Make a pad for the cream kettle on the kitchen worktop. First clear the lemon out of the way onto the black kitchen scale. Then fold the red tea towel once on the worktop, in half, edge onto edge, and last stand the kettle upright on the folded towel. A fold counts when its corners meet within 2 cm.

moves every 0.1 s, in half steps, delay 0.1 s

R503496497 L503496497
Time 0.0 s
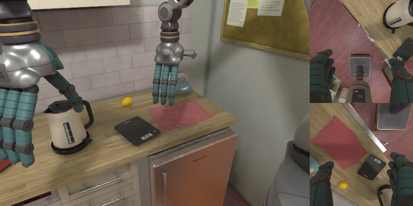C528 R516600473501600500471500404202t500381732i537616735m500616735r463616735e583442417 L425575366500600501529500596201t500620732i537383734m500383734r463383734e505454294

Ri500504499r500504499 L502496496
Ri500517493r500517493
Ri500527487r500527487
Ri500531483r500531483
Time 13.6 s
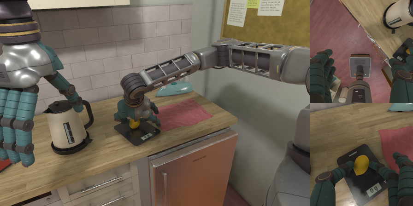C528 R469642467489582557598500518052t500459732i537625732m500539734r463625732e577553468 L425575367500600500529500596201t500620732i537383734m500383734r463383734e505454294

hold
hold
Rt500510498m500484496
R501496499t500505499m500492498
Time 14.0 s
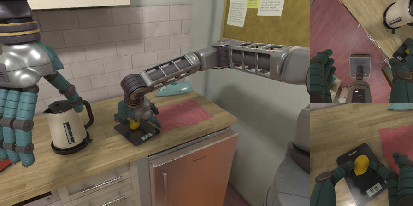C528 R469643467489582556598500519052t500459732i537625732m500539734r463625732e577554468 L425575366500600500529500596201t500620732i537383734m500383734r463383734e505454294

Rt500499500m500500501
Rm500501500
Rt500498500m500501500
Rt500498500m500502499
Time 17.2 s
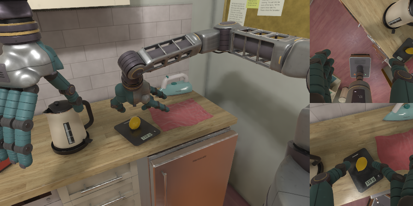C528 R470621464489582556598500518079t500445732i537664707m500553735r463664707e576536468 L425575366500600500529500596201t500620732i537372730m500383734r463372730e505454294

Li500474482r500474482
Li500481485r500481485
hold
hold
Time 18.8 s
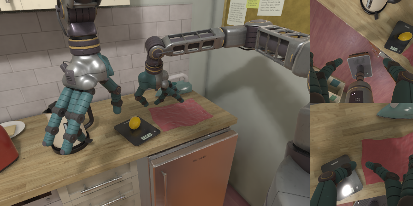C528 R494628493492594532596498528030t500468731i537662708m500526733r463662708e610536473 L452590394499600500548500588148t500595732i537336707m500418735r463336707e512456308

R573516585480496494500e545518498 L579536574503518500500t500491500m500512500
R570516585480494494500 L579536574503518500500t500491500m500512500
R570514585482494495500e525518501 L580536576503516500500t500490500m500512500
R570516582482494495500r500501499e511520500 L580540573503516500500t500490500m500512500
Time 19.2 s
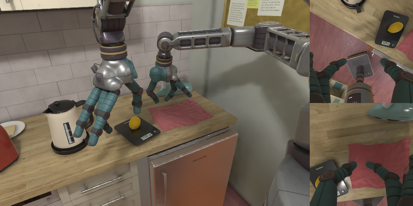C528 R508632510495598517594499533033t500468732i537663707m500529734r463663707e621538472 L468598409499600500559500581123t500585732i537336707m500434734r463336707e516458319

R570516580483494494500e499520501 L580538573503516500500t500489500m500512500
R560510572486496494500e487520501 L580536573503516500500t500489500m500512500
R551510559489496494500 L580536573503516500500t500490500m500512500
R536504541493498496500 L580534576503516500500t500490500m500512500
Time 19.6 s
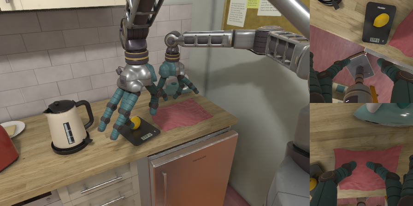C528 R521636526498600502593501537034t500468732i537664707m500530734r463664706e623542472 L485607425499600501567500574096t500573732i537336707m500448734r463336707e521465330

R523506522 L580540573503516500500t500488500m500512500
R510498507503500497500 L579540574504516502500t500488500m500512500e528556559
R503494500503500497500 L580536573504518502500t500488500m500512500
L579538571503518500500t500488500m500505500
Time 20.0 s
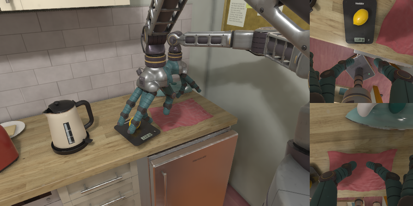C528 R525637531499600499593501538034t500468732i537664707m500530734r463664706e622543472 L501615441499600501575501566068t500560732i537336707m500463735r463336707e527473343

L580536576503516500500t500488500m500505500
L579538574503516500500t500488500
L581538574506516500500t500487500
L580536573506516500500t500487500
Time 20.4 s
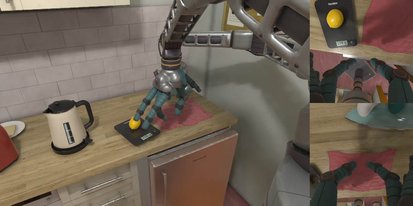C528 R525637531500600500593500538034t500468732i537664707m500530734r463664706e621543472 L517623456499600500583501556048t500546732i537336707m500469735r463336707e535485355

L580538573506516500500t500498499m500503499
L580538576504518502500t500493498i500505504m500513496r500505504
L577538573504516502500t500495500i500499500m500499500r500499500
L572534567504514502500t500495499i500501501m500504499r500501501
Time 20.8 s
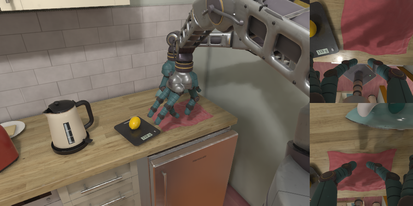C528 R525637531500600500593500538034t500468732i537664707m500530734r463664706e621543472 L533632472499600501589501545032t500537731i537338708m500477732r463338708e545499366

L559528557506512500500t500490498i500509507m500509497r500509507
L541518538506510500500t500501500i500500499m500496501r500500499
L525508523t500501501i500496497r500496497
L510502507i500485487m500490503r500485487
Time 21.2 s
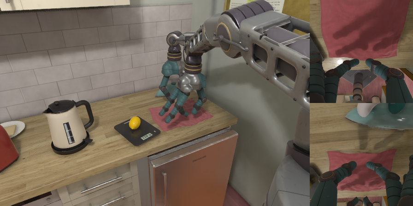C528 R525637531500600500593500538034t500468732i537664707m500530734r463664706e621543472 L544638482498600501592501538026t500531730i537347716m500477732r463347716e554516373

Li500490491r500490491
Li500496496r500496496
hold
hold
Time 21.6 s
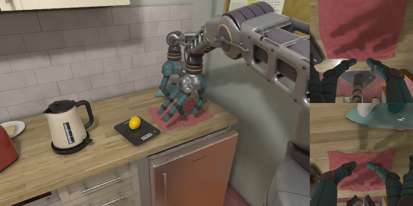C528 R525637531500600500593500538034t500468732i537664707m500530734r463664706e621543472 L545638483499600503592500538034t500533731i537336706m500470734r463336706e555517374

L502496496
hold
R500496497 L503492494500502500500
L502490493
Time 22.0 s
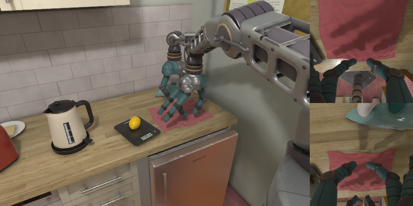C528 R525637531500600500593500538034t500468732i537664707m500530734r463664706e621543472 L545638484499600503592500538035t500533731i537336707m500470734r463336707e555516373

hold
hold
hold
R500502497 L502504496
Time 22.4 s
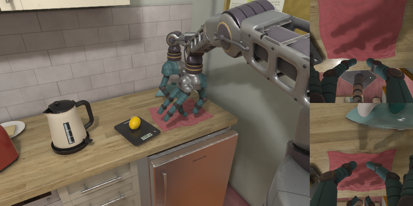C528 R525637531500600500593500538034t500468732i537664707m500530734r463664706e621543472 L545637483499600503593500538035t500533731i537336707m500470734r463336707e555516373

R502510496 L503512494
R500524494500500503500 L503526494501500499500
R500534494 L503534494
R500534494 L503534494
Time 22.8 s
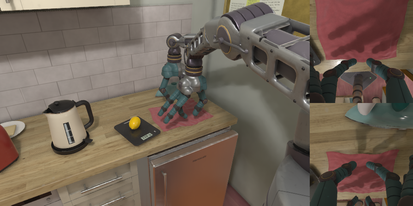C528 R525641530499600499593501538034t500468732i537664707m500530734r463664706e621544472 L545641483499600503593499538035t500533731i537336707m500470734r463336707e555517374

R500528494 L502526496501500499500
R500518494 L502518496
R502512496 L502514493
hold
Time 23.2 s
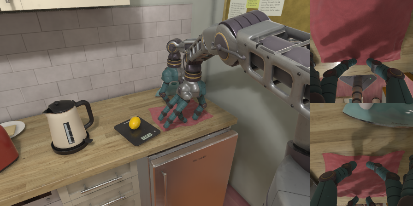C528 R525648530499600499593501538034t500468732i537664707m500530734r463664706e621548472 L545648483500600503593498538035t500533732i537336707m500470734r463336707e554521374

R503498497
hold
hold
hold
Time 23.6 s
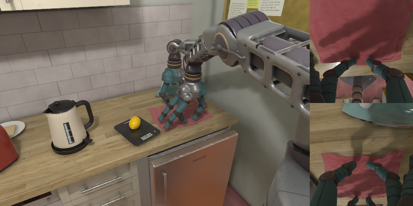C528 R525648530499600500593501538034t500468732i537664707m500530734r463664706e621548472 L545648483500600503593499538035t500533731i537336707m500470734r463336707e554521374

L503498497
R501498499 L503500497
R502500496 L502502496
R502502496 L502502496
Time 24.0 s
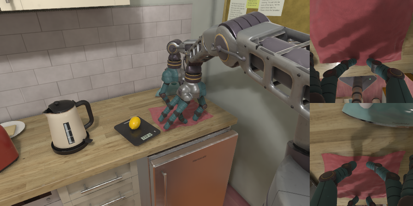C528 R525649530499600500593501538034t500468732i537664707m500530734r463664706e621548472 L545649483500600503593499538035t500533732i537336707m500470734r463336707e554522374

R500500497 L502502496
R501498499
hold
hold
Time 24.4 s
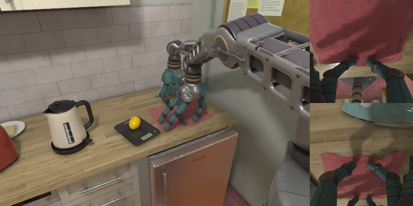C528 R525650530499600500593501538034t500468732i537664707m500530734r463664706e621549472 L545650483500600503593499538035t500533731i537336707m500470734r463336707e554523374

hold
hold
R502498496 L502498496
R502502496 L502502496
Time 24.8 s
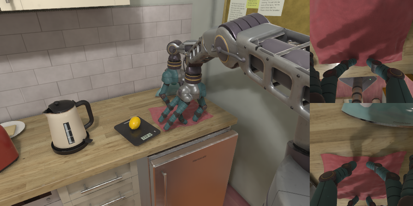C528 R525650530499600500593501538034t500468732i537664707m500530734r463664706e621549472 L545650483500600503593499538035t500533731i537336707m500470734r463336707e554523374

R501504499 L502504496
R501500499
L502502496
hold
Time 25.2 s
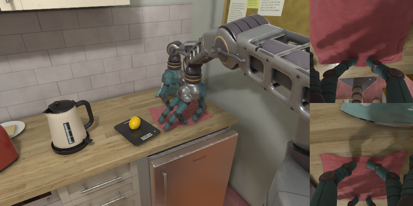C528 R525651530499600499593501538034t500468732i537664707m500530734r463664706e621549472 L545650483500600504593499538034t500533731i537336707m500471734r463336707e554523375

Lm500498501
hold
Lt500499501
R500498497
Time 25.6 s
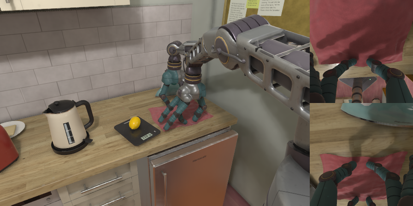C528 R525651530499600500593501538034t500468732i537664707m500530734r463664706e621549472 L545650483500600504593499538034t500533731i537336707m500471734r463336707e554524375

R500502497 L503504494
R500504497 Lm500498501
R501502499 L502504493
Lm500498501
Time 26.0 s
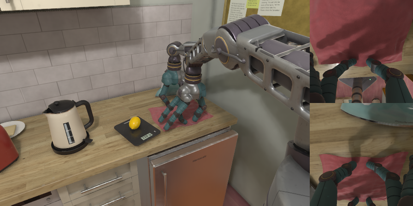C528 R525651530499600500593501538034t500468732i537664707m500530734r463664706e621550472 L545650483500600504593498538034t500532732i537336707m500470734r463336707e554524375

Rt500499500 Lt500501500
hold
Rm500501501
hold
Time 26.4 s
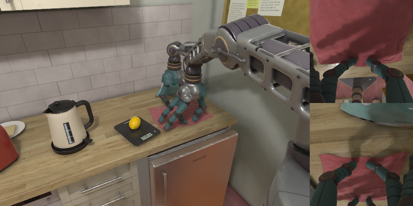C528 R525651530499600500593501538034t500467732i537664707m500530734r463664706e621550472 L545650483500600504593498538034t500533732i537336707m500470734r463336707e554524375

R502500496t500499500 Lm500497502
R502502496501500499500 Lt500501500
R500502497500500497500m500502501
hold
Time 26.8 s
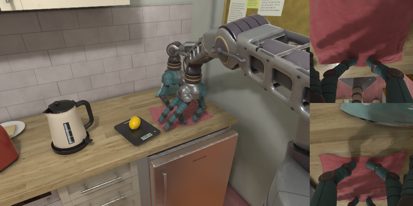C528 R525651530499600500593500538034t500467732i537664707m500529734r463664706e621550472 L545650483500600504593499538034t500533732i537336707m500471735r463336707e554524375

L500504494
Rm500502501 Lm500496501
hold
L503502494m500495501
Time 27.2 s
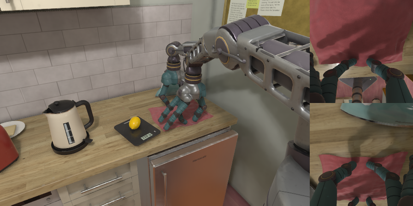C528 R525651530500600500593500538034t500467732i537664707m500530734r463664706e619550472 L545650483500600504593499538034t500533732i537336707m500471735r463336707e554524375

hold
Rt500501501m500498501 Lt500497500m500501501
Rt500504500m500495500 L500504494501500499500t500495500m500504500
R503500497501500499500 Lt500495500m500505500
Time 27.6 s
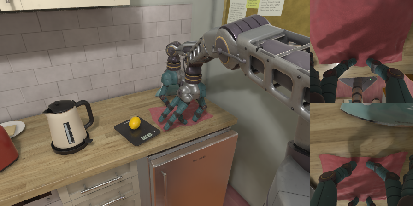C528 R525651530500600500593500538033t500468732i537664707m500529735r463664706e619550472 L545650483500600504593499538033t500532732i537336707m500470735r463336707e554524375

Rt500505500m500495500 Lt500495500m500505500
Rt500505500m500495500 Lt500495500m500504500
Rm500495500 Lt500495500m500504500
Rt500504500m500495500 Lt500495500m500504501
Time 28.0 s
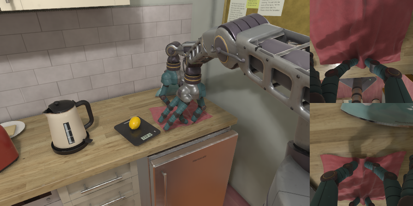C528 R525651530500600500593499538021t500473731i537664707m500522735r463664706e619549472 L545650483501600504593498538021t500526732i537336707m500477734r463336707e554523374

Rt500504500m500495500 Lt500495500
Rt500504500m500495500 Lt500495500m500504500
Rt500504501m500495500 Lt500495500m500504500
R503502497t500503501m500495500 L503502494t500495500m500504500
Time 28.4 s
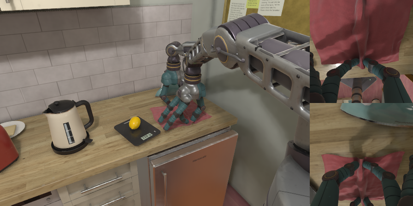C528 R525651530500600500593500538010t500478731i537664707m500516734r463664706e619549472 L545650483501600504593498538011t500521732i537336707m500482734r463336707e554523374

Rt500504500m500495500 Lt500496500m500504500
Rt500505500m500495500 Lt500496500m500504500
Rt500501500m500494500 Lt500496500m500504500
Rt500505498i500499501m500491496r500498502 Lt500495500m500505500
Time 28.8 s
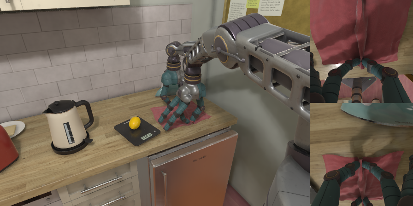C528 R525651530500600500593500538004t500481732i537664707m500513735r463664706e620549472 L545650483501600504593498538003t500517732i537336707m500485734r463336707e554523374

Rt500514494i500491507m500478490r500492507 Lt500499499m500502499
Rt500523490i500490508m500467483r500490508 Lt500491496i500505505m500514494r500505505
Rt500523490i500490508m500468483r500490508 Lt500482492i500510508m500526487r500510508
Ri500490507r500490508 Lt500478490i500510508m500533483r500510508
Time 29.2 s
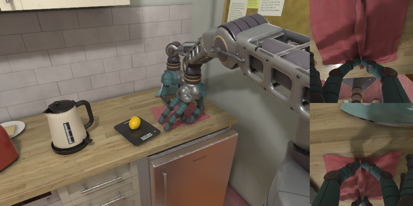C528 R524651530500600500593500538000t500482731i537655713m500509734r463656713e619549472 L545650483501600504593498538000t500515731i537338708m500487734r463338708e554523374

Rt500522490i500490507r500490507 Lt500478490i500513510r500513510
Ri500489507r500489507 Li500506505r500506505
Ri500489507r500489507 Li500503502r500503502
Ri500489506r500489506
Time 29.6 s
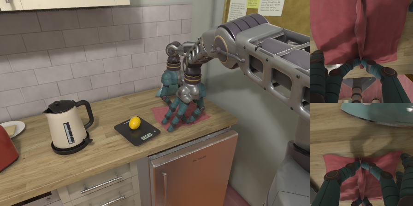C528 R524651530500600500593500538000t500482731i537643722m500509734r463643722e620549472 L545650483501600504593497538000t500514731i537356723m500487734r463356723e554523374

Ri500489506r500489506 Li500501501r500501501
Ri500489506r500489506 Li500504502r500504502
R503494497i500491505r500490505 L502496493
R503484497i500493503 L502486493i500504502r500504502
